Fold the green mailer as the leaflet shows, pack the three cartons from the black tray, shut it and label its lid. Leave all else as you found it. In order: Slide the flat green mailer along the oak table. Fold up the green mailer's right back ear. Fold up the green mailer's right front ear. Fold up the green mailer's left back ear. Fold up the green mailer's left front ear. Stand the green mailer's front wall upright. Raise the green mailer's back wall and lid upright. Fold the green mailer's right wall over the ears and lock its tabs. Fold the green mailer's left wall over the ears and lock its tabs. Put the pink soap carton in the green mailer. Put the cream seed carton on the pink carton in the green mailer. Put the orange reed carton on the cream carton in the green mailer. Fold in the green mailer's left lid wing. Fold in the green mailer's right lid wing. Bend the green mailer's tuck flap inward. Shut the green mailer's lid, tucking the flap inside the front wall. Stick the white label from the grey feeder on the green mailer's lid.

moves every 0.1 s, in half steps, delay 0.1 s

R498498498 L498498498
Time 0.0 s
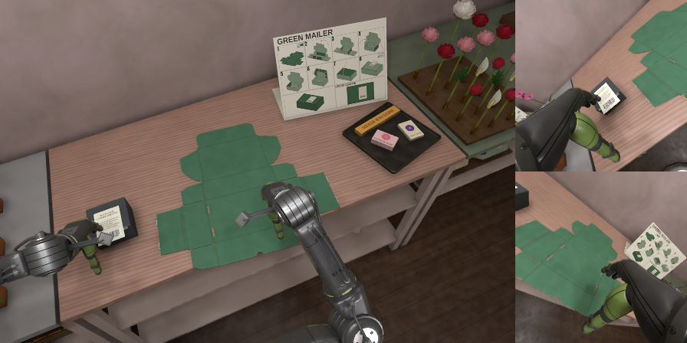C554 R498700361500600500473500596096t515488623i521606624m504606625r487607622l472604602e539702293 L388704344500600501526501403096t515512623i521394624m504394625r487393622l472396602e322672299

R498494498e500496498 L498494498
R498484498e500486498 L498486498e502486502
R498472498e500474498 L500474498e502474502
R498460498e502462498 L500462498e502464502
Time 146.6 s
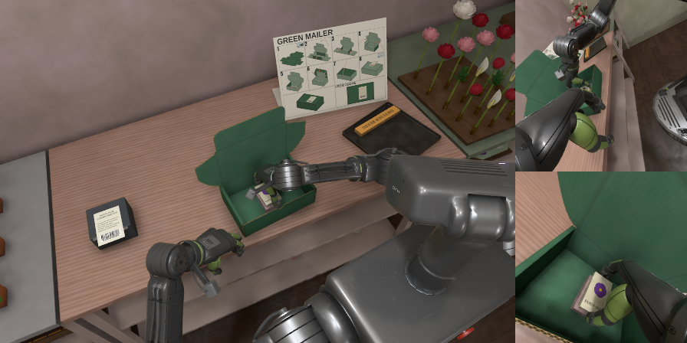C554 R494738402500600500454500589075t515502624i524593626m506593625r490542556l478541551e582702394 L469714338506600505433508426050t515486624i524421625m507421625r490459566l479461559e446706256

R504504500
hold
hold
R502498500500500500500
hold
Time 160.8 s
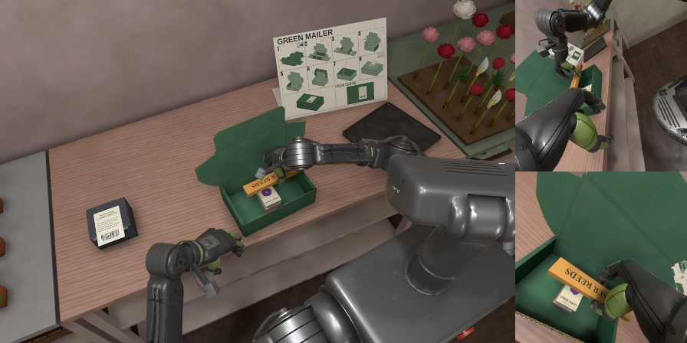C554 R497720403501600500453501588029t515525624i524569625m507569625r490543556l478542551e580695397 L469714338506600505433508426050t515486624i524421625m507421625r490459566l479461559e446706256

R490562497
R502558502e507522491
R504546502e508514495
R502532500
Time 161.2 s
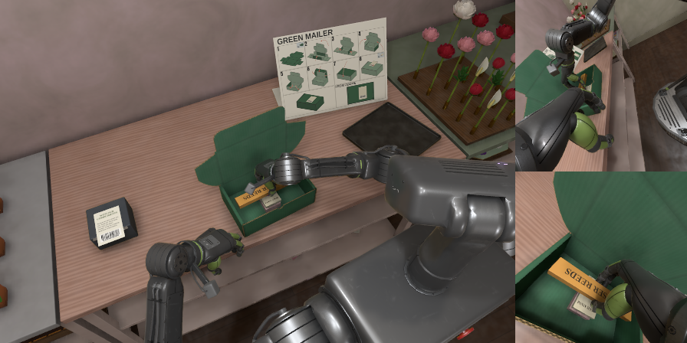C554 R495734402501600499453501588029t515525624i524569625m507569625r490543556l478542551e581700395 L469714338506600505433508426050t515486624i524421625m507421625r490459566l479461559e446706256

R502516498
R504504498502500500500
hold
hold
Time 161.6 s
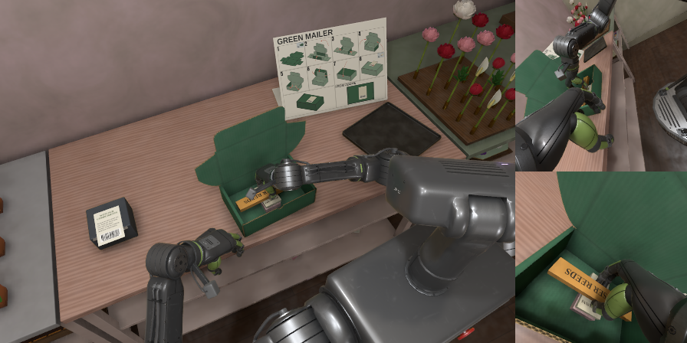C554 R494736402500600501453500588029t515525624i524569625m507569625r490543556l478542551e581701395 L469714338506600505433508426050t515486624i524421625m507421625r490459566l479461559e446706256

R502498500500500500500
hold
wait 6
Rt502510498i499495499m499495498
Rt501505499i500498499m500497499
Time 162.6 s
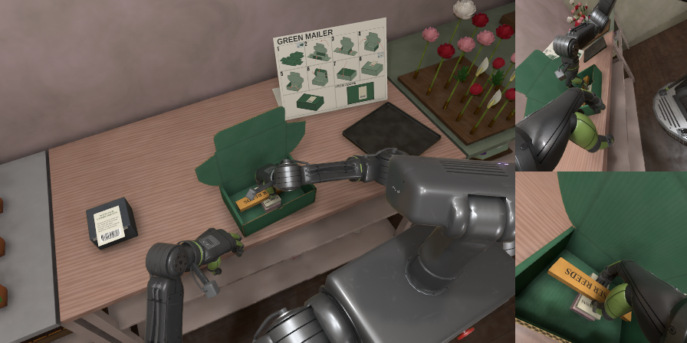C554 R494736402501600501453500588029t515524624i524569625m506569625r490543556l478542551e581701395 L469714338506600505433508426050t515486624i524421625m507421625r490459566l479461559e446706256

Rt500499500i500501500m500501500
Rt500498500i500502500m500503500
Rt500496500i500504500m500504500
Rt500497500
hold
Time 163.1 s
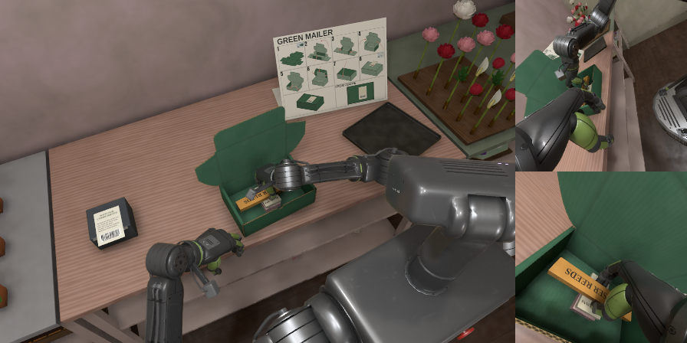C554 R494736402501600501453500588035t515522624i524572625m507572625r490543556l478542551e581701395 L469714338506600505433508426050t515486624i524421625m507421625r490459566l479461559e446706256

hold
hold
Rt500499500
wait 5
R504498500
hold
hold
R502492500
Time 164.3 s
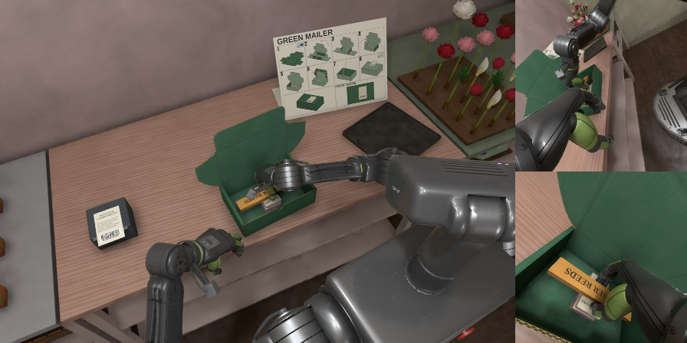C554 R494736402500600501453500588038t515520624i524573625m507573625r490543556l478542551e581701395 L469714338506600505433508426050t515486624i524421625m507421625r490459566l479461559e446706256

R504456500
R508422499t500495500i500506500m500506500r500499502l500499501
R533430510502490504500r500498506l501498505
R562454526507480508500t500495500r500499504l500499503
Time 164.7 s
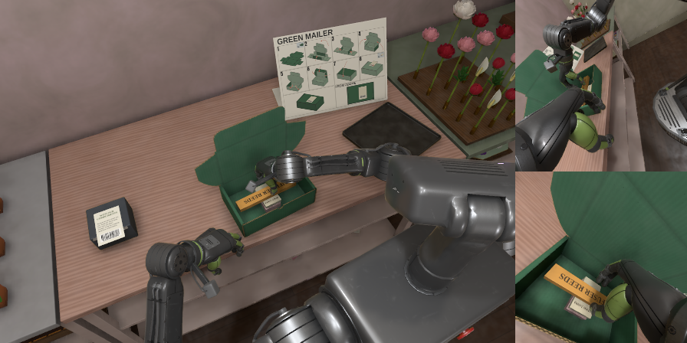C554 R499723404498600502449497586047t515516624i524578625m507578625r490541559l478540554e583697398 L469714338506600505433508426050t515486624i524421625m507421625r490459566l479461559e446706256

R585474540511474509500r500497504l501498505e614492530
R596486545513472511500r500498504l500500503e634494520
R600490547513470513500e647492507
R600490545513470513500l500500502e650486493
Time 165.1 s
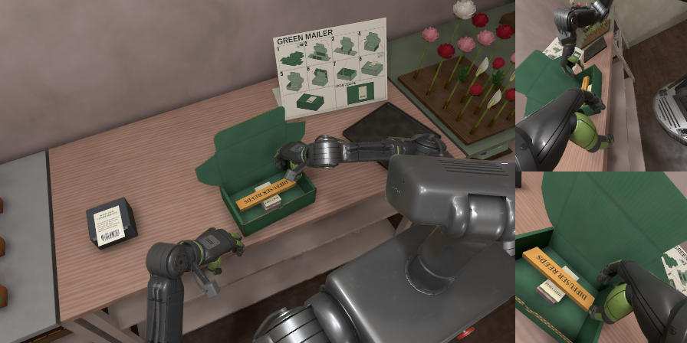C554 R516721413490599510435486574050t514514624i524579625m507579625r490539563l478540557e612695402 L469714338506600505433508426050t515486624i524421625m507421625r490459566l479461559e446707256

R598488545513470511500r500500502
R591490541513472511500r500501502l501499502
R556492526509482507500
R521496509
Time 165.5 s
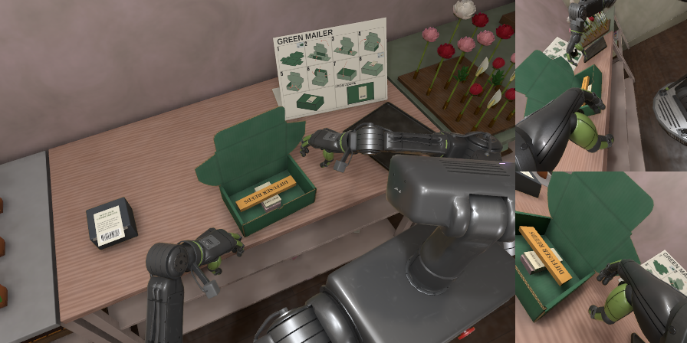C554 R534719421480597516423474559050t514514624i524579625m507579625r491540566l479539559e638691397 L469714338506600505433508426050t515486624i524421625m507421625r490459566l479461559e446707256

hold
hold
hold
hold
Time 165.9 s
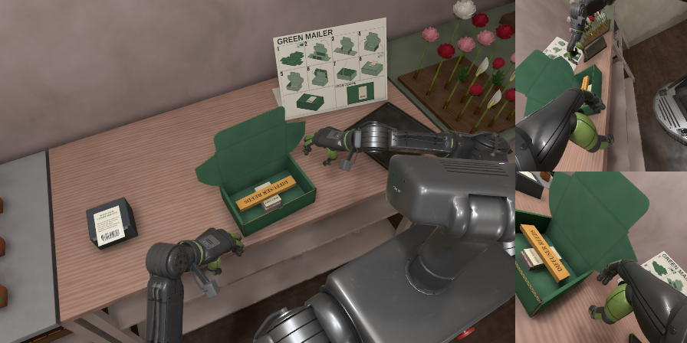C554 R534719422480597516423474558050t514514624i524579625m507579625r491540566l479539560e639690396 L469714338506600505433508426050t515486624i524421625m507421625r490459566l479461559e446706256

B497503500
B488511500
B478519500
B473523500
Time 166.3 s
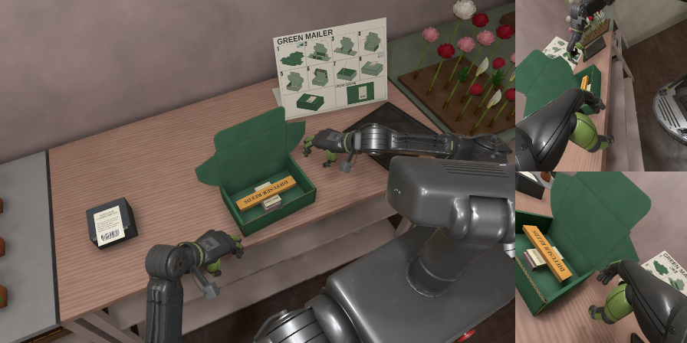C554 R533719417480597516423475559050t514514624i524579625m507579625r491540566l479539560e637690390 L468714334505600505433507426050t515486624i524421625m507421625r490459566l479461559e444706250

B478520500
B489511500
hold
hold
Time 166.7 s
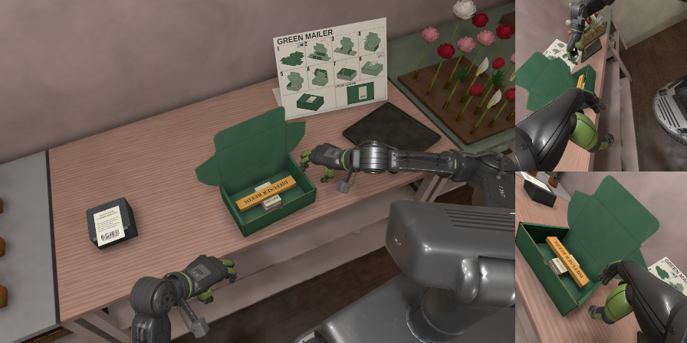C554 R530718406480597517423474558050t515514624i524579625m507579625r491540566l479539560e635690382 L465714322506600506433508426050t515486624i524421625m507421625r490459566l479461559e442706242

R505506514
hold
hold
hold
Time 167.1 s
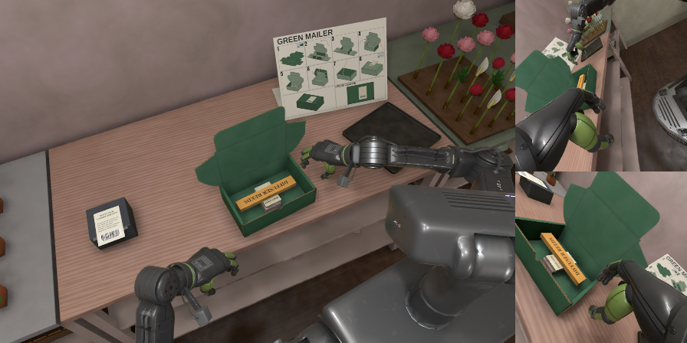C554 R530719408480597516423474559050t515514624i524579625m507579625r491540566l479539560e635690383 L466714325506600505433508426050t515486624i524421625m507421625r490459566l479461559e442706243

R500498498
hold
hold
hold
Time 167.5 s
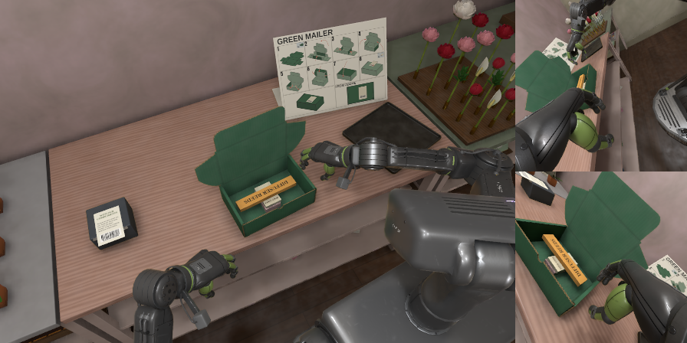C554 R530719408480597516423474559050t515514624i524579625m507579625r491540566l479539560e635690383 L465714325506600505433508426050t515486624i524421625m507421625r490459566l479461559e442706243

Re495524492
Re489544485
R500498496e485554481
Re478558478
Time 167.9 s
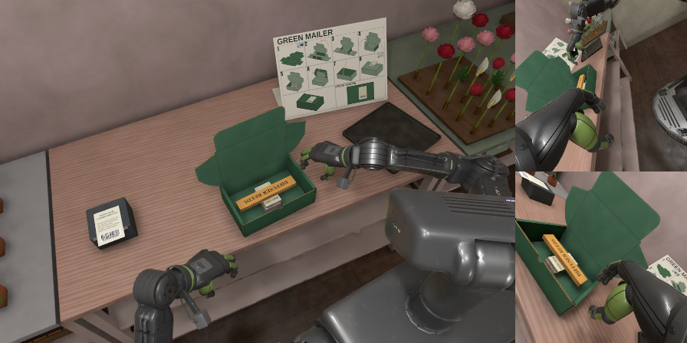C554 R530718408480597516423474559050t515514624i524579625m507579625r491540566l479539560e633698380 L465714324506600505433508426050t515486624i524421625m507421625r490459566l479461559e442706243

Re476560474
Re472560472
R500500498e466560470
Re459560467
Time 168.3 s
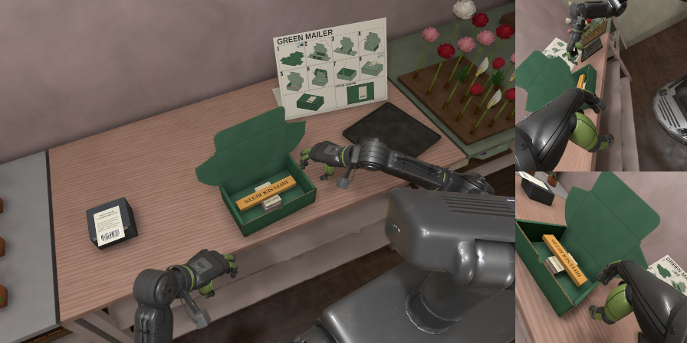C554 R530719408480597516423474559050t515514624i524579625m507579625r491540566l479539560e627711374 L465714325506600505433508426050t515486624i524421625m507421625r490459566l479461559e442707243

Re457556465
R502498498e470536476
Re487512491
hold
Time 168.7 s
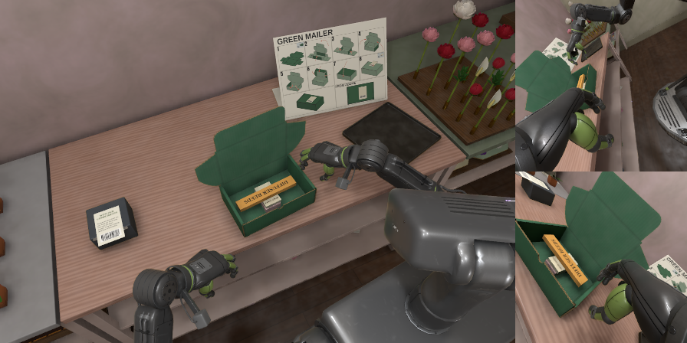C554 R530719408480597516423474559050t515514624i524579625m507579625r491540566l479539560e621719369 L465714324506600505433508426050t515486624i524421625m507421625r490459566l479461559e442706243

hold
R502498498500498500500
L500498502500498500500t500504500i500496500m500495500
L491496519502486494500
L483494537503474488500t500503500
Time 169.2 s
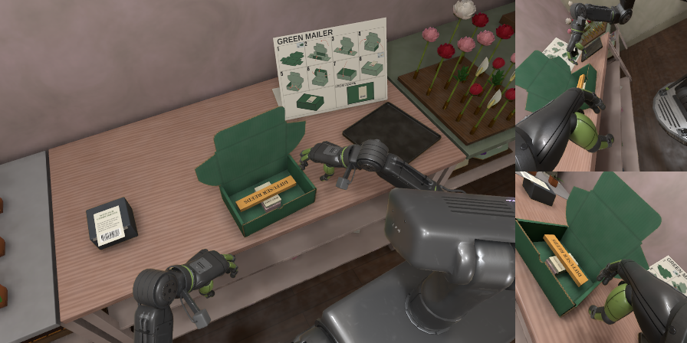C554 R530719408480597516423474558050t515514624i524579625m507579625r491540566l479539560e621719369 L464714326507600506436509424056t515489624i524418625m507418625r490459566l479461559e442707243

R502500500 L477492546505468486500
L477492546505466486500
L477494546505466486500
R502500498 L479494546505468486500
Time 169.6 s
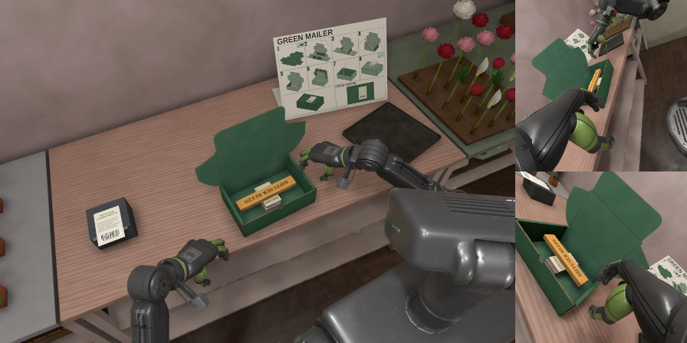C554 R530719408480597516423474558050t515514624i524579625m507579625r491540566l479539560e621719369 L460713337517598512458518411058t515489624i524417625m507416625r490459566l479461559e443709247

L479492546505468486500
R502500498 L477492546505466488500
L477492546505466488500
R502500500 L479494544505468486500
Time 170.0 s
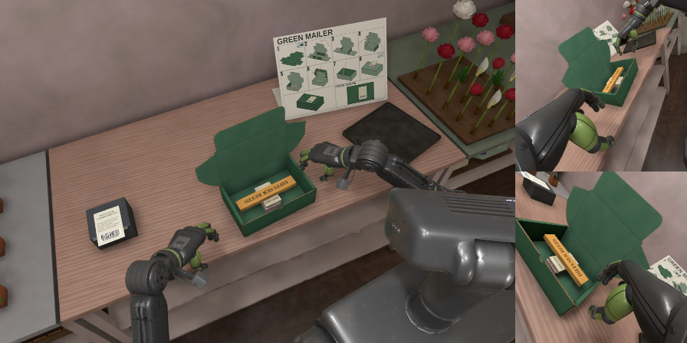C554 R530719408480597516423474558050t515514624i524579625m507579625r491540566l479539560e621719369 L455712348524595520484524404058t515489624i524417625m507416625r490459566l479461559e444712252

L479494544505468486500
L479494546505466486500
R502500498 L479492546505466488500e512520533
L479492546505468488500
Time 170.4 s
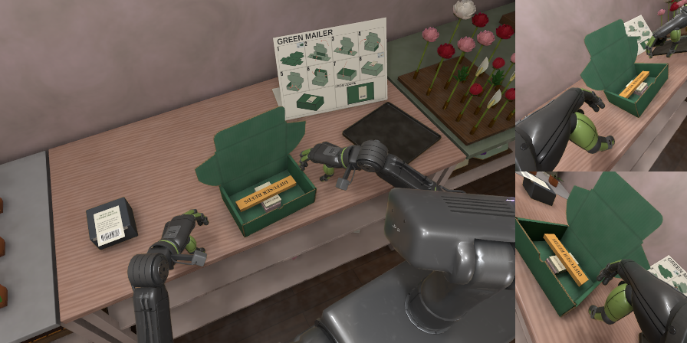C554 R530720408480597516423474558050t515514624i524579625m507579625r491540566l479539560e621719369 L450710358528591530511528405058t515490624i524417625m507416625r490459566l479461559e446716258

L479492546505468486500
R502500500 L481494544505468486500
L481494544505466488500
L479492544505466488500
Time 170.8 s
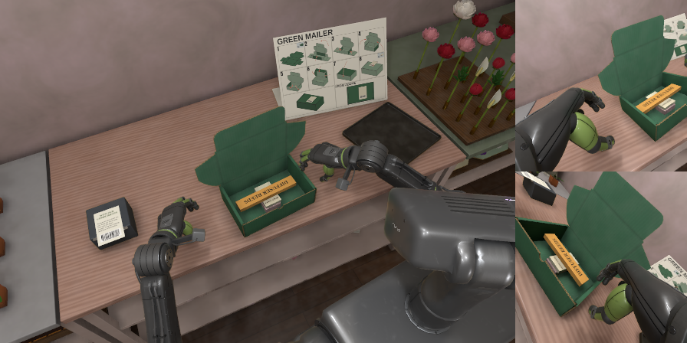C554 R530720408480597516423474558050t515514624i524579625m507579625r491540566l479539560e621719369 L445709369530587540537528411058t515490624i524417625m507416625r490459566l479461559e448719266

L479492544505468486500
R502500498 L479494544507468483500
L479494544507468483500
R502500498 L479494542507470481500
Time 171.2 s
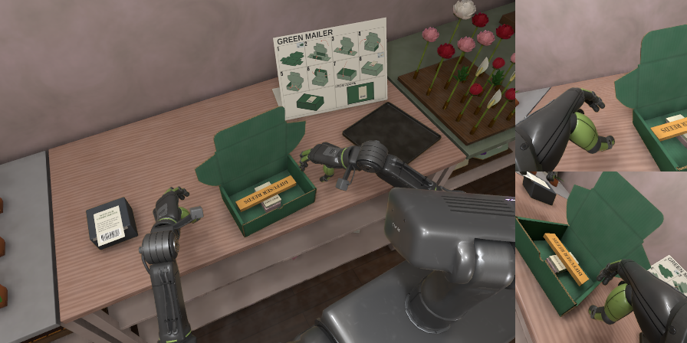C554 R530720408480597516423474558050t515514624i524579625m507579625r491540566l479539560e621720368 L441708378530582549558526423058t515490624i524417625m507416625r490459566l479461559e452721276

L479494538507472479500
L479496536509474479500
R502500500 L478496534510476477500
L478496534510476475500
